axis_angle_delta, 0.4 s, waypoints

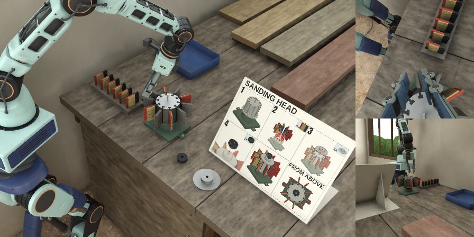R 392 -276 172, -14 38 -91, 93 36 1, 26. Base. Camera -578 -928 1105, 65 35 -68, 50 -87 3

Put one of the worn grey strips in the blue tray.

position: 0.0 -0.1 -3.6; rotation: 0.53 -0.63 -0.56 0.3
